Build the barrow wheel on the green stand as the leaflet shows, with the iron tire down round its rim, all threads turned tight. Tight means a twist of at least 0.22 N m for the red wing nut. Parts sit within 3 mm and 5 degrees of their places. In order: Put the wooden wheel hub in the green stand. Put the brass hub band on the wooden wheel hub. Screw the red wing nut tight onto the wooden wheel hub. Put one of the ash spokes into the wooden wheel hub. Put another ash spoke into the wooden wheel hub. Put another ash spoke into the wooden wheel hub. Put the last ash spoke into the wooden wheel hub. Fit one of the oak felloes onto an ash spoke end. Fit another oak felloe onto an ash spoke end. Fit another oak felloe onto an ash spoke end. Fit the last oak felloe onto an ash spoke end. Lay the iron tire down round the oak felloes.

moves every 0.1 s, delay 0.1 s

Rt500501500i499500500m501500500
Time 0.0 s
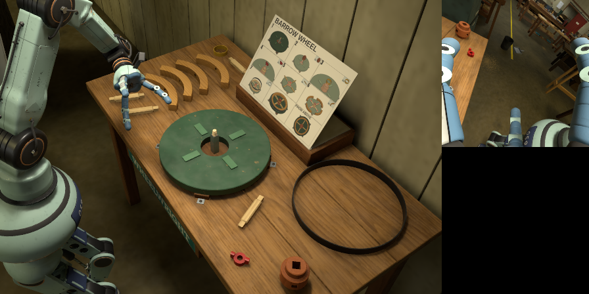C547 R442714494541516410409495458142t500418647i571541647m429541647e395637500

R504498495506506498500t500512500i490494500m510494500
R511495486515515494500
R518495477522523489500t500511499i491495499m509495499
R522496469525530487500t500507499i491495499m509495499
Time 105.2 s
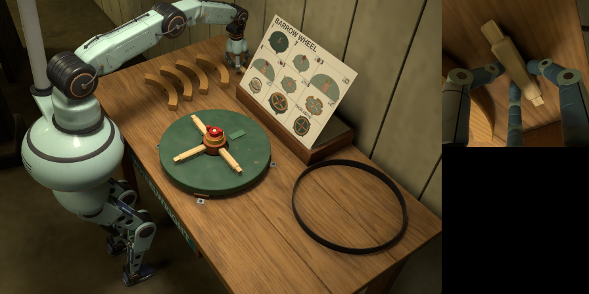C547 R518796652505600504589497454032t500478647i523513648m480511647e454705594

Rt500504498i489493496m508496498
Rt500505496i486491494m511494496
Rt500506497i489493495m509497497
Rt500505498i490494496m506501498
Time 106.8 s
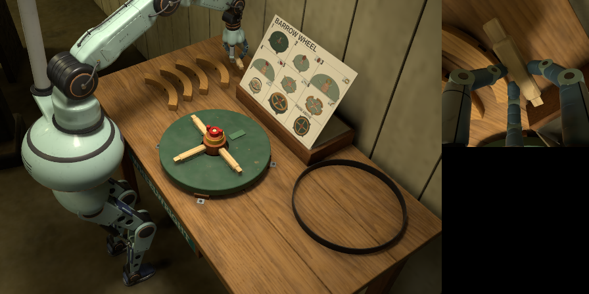C547 R514777641507600504573497432025t500481646i522513647m484507645e450677587

R488481450499518501500
R489484449499517501500
R491487447499517501500
R492489447499517501500
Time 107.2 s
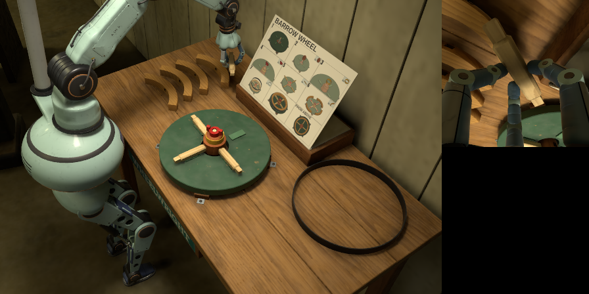C547 R508768619507600502552498414026t500481646i522513647m484507645e445658575

R494491447499518500500
R497493447499518500500
R500494446499517501500
R503496446499517501500
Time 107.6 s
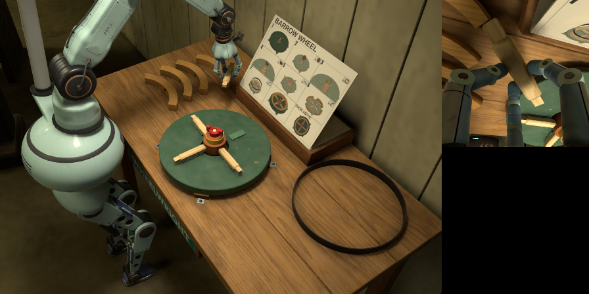C547 R505764595508600500527498404026t500481646i522513647m484507645e441647563

R506499446499518500500
R509501446499518500500
R512503448499517501500
R516506449500517500500
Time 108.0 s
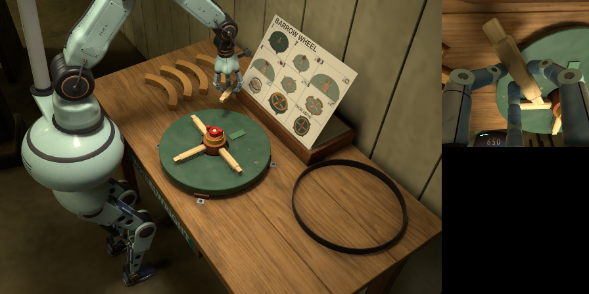C547 R507763571507600498500498400026t500481646i522513647m484507645e441643553

R519511451500518500500
R520516455499517500500
R519522464499517500500i492493497m504503499
R515525475499517500500
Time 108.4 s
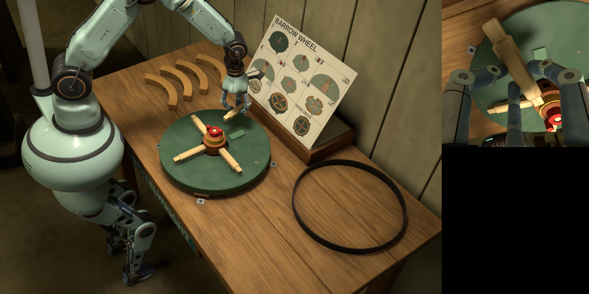C547 R515768549505600497474498403026t500481646i522513647m484507645e447647544

R509524486499514500500
R503520495499509499500i490495496m502500499
R500511499
R500503500500501499500
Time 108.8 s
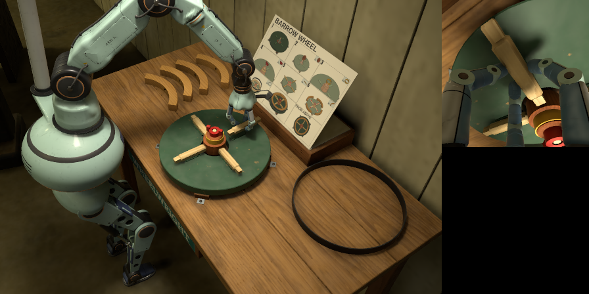C547 R519779542504600495454497411026t500481646i523513648m484507645e455654542

hold
hold
R498504500500498500500i492494497m504501499
R495508499500497500500
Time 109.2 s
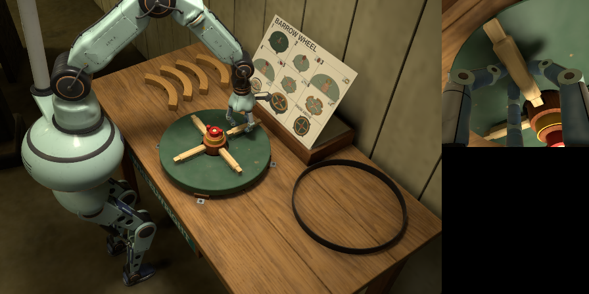C547 R519779542505600495454498411026t500481646i522513647m484507645e455654542

R494508497500497500500
R494505496500498500500
R494503496500499500500
R494502496
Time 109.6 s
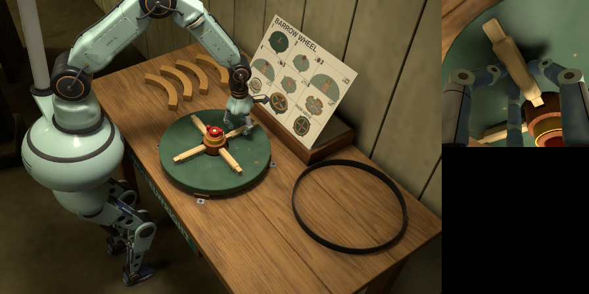C547 R517782541505600495457498410025t500481646i522513647m484506645e456654542

R493502496m503503500
R492502495
R490501494
R491501494
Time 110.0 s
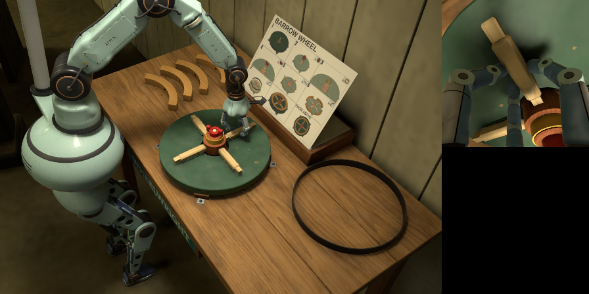C547 R513782539505600495458498409025t500481646i523512647m484506645e454652541

R495501496
hold
hold
R499501500i493496498m503502500
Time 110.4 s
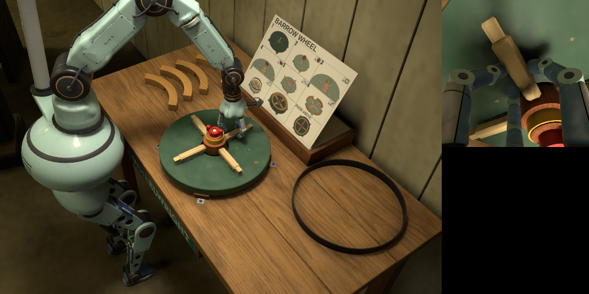C547 R511782538505600495458498409025t500481646i523512648m485506645e454652540

Rt500501500i498499500m501501500
Rt500499500i501501500m499501500
Rt500496500i502502500m497502500
Rt500494500i504502499m495503500
Rt500490500i506504499m489508501
Ri503502499m491507501
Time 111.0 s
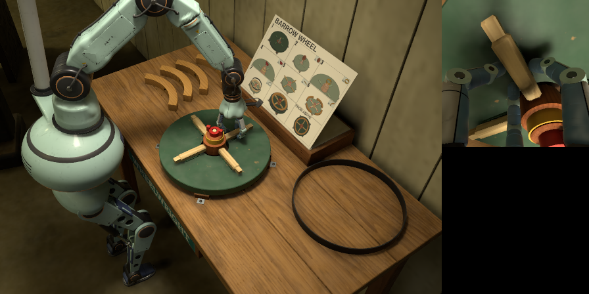C547 R511783538505600495458498409033t500476646i526514647m481508645e454652540

Rt500495501i500501500
Rm498503501
hold
Ri499500500
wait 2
R500489500500497496500t500491500i507504500m493505500
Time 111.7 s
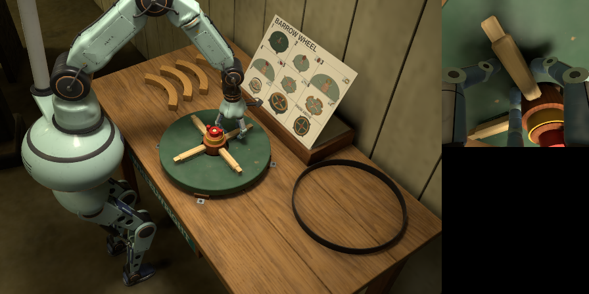C547 R511782538505600495458498409045t500470647i527516647m474515647e454652540

R498479503500493491500
R492480518500486487500
R486486534500478485500
R484492542499471481500
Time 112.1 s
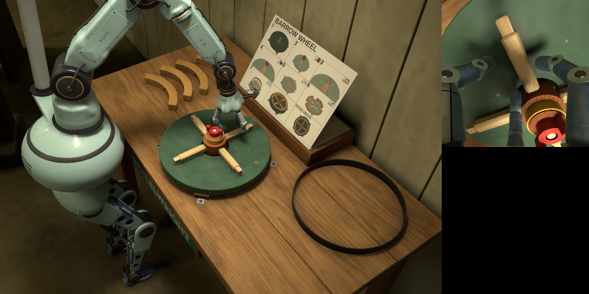C547 R510776541517598496468502405060t500461647i533519647m468519647e446645542

R483496544499468478500m499500500
R483498544498468477500
R482499546497469476500
R483500546496470476500
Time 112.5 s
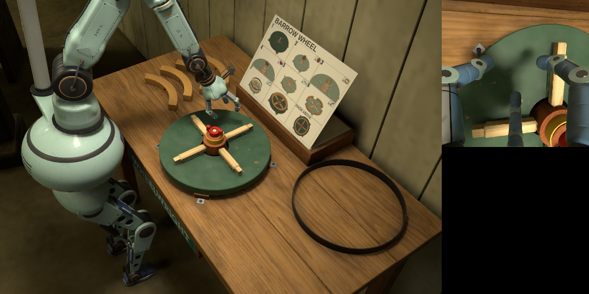C547 R503773563550586511521500402062t500461647i534520647m466520647e437640550

R484500545495470478500
R485501544493471485500
R485501545490472491500
R485502545487473494500
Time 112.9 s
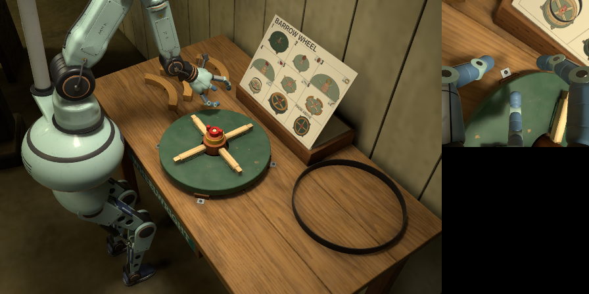C547 R497772581563573527555483418062t500461647i534520647m466520647e438642557

R486502546486473497500
R487501546483472504500
R487501546479471510500
R487502547477471513500
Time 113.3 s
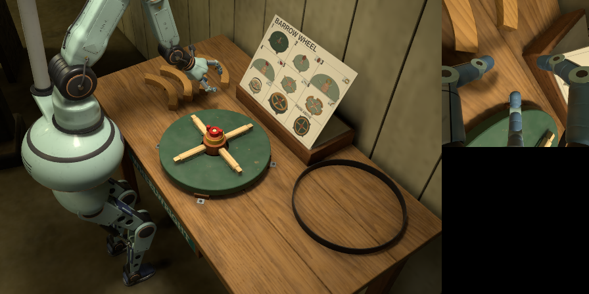C547 R491773601552578534582466454062t500461647i534520647m466520647e434642564

R487503547477470515500
R487504546477470516500
R486505545478470516500
R490507534481475514500
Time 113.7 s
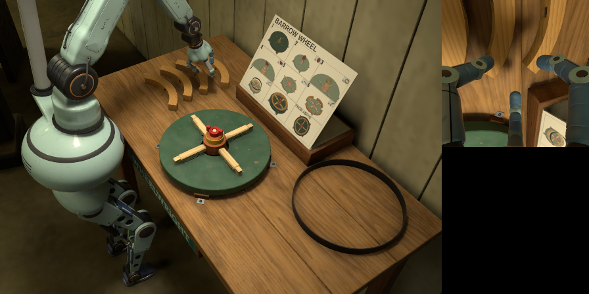C547 R485775621520596519597478506062t500461647i534520647m466520647e433646573

R494509522485482512500
R497506510492490507500
hold
hold
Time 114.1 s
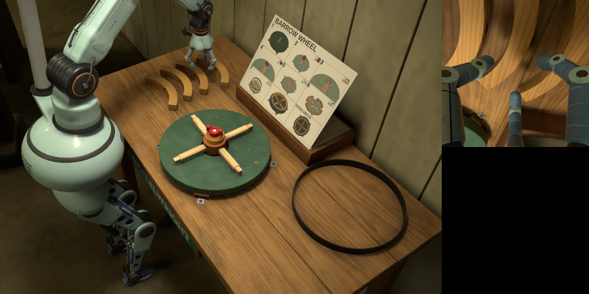C547 R481778632500600500593500536062t500461647i534520647m466520647e437657583

hold
R502514501
R502528501500501500500
R501530500
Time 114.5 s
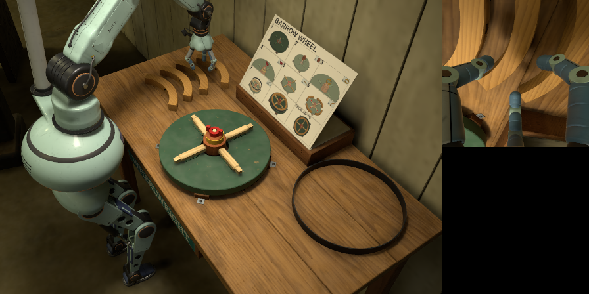C547 R481780631500600500593499537062t500461647i534520647m466520647e438659584

R501525500
R501522500500500500500
R500519500
R500512500
